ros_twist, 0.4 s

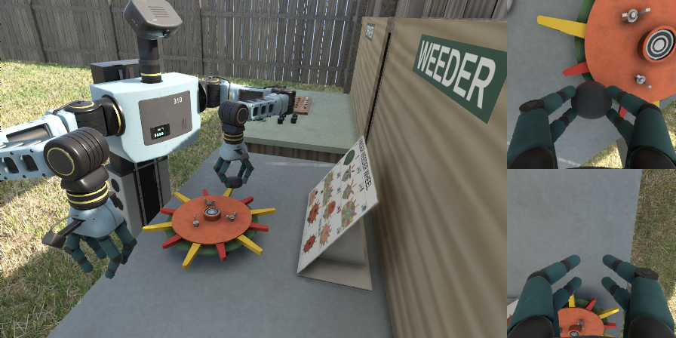R 434 -408 198, 2 -1 -100, -92 -39 -1, 30, tips 19 -23 131, 19 23 131, -19 23 131, -19 -23 131. L 340 64 139, 0 1 -100, -42 -91 -1, 41, tips 19 28 130, 19 -29 131, -19 -29 131, -19 29 131. Base. Camera 898 -578 619, -53 71 -46, 79 61 3

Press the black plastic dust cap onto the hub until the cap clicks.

right_twist: {linear: {x: 0.000, y: -0.001, z: 0.000}, angular: {x: 0.00, y: 0.00, z: 0.00}}
right_gripper: {position: 0.029}
right_thumb: {thumb_x: 0.000, thumb_y: 0.000, thumb_z: 0.000}
right_index: {index_x: 0.000, index_y: 0.000, index_z: 0.000}
right_middle: {middle_x: 0.000, middle_y: 0.000, middle_z: 0.000}
right_ring: {ring_x: 0.000, ring_y: 0.000, ring_z: 0.000}
left_twist: {linear: {x: 0.049, y: -0.219, z: -0.032}, angular: {x: 0.00, y: 0.01, z: -0.02}}
left_gripper: {position: 0.026}
left_thumb: {thumb_x: 0.000, thumb_y: 0.000, thumb_z: 0.000}
left_index: {index_x: 0.000, index_y: 0.000, index_z: 0.000}
left_middle: {middle_x: 0.000, middle_y: 0.000, middle_z: 0.000}
left_ring: {ring_x: 0.000, ring_y: 0.000, ring_z: 0.000}
cmd_vel: {linear: {x: 0.000, y: 0.000}, angular: {z: 0.000}}
